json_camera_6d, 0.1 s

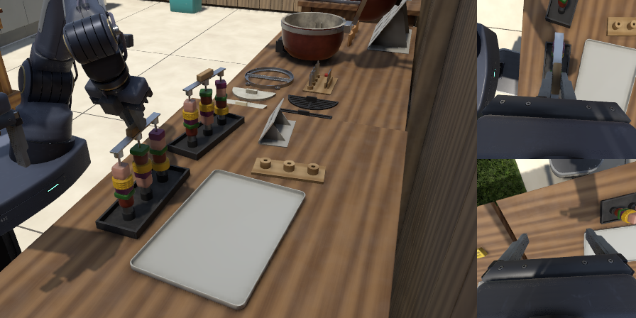R -373 28 658, 0 84 54, 48 -47 74, 110. L -213 -76 915, 14 55 82, 95 17 -28, 16. Base. Camera 627, 0 -84 -54
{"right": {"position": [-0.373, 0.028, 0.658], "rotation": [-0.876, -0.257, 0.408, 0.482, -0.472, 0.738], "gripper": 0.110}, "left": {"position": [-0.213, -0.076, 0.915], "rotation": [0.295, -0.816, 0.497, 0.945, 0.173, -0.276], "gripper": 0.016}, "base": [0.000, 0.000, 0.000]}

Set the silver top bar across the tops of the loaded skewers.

{"right": {"position": [-0.374, 0.028, 0.658], "rotation": [-0.876, -0.255, 0.409, 0.482, -0.472, 0.739], "gripper": 0.110}, "left": {"position": [-0.213, -0.074, 0.915], "rotation": [0.283, -0.819, 0.500, 0.950, 0.166, -0.265], "gripper": 0.009}, "base": [0.000, 0.000, 0.000]}
